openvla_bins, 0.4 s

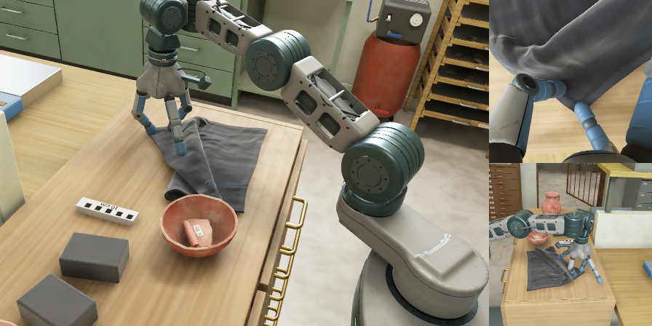R -187 -84 1025, -11 80 59, -89 18 -41, 24, tips 0 -21 157, 124 0 138, 0 21 157, -124 0 138. Camera 578, 11 -80 -59

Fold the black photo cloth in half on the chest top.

127 129 129 128 128 128 29 128 132 128 128 128 128 128 124 128 128 128 128
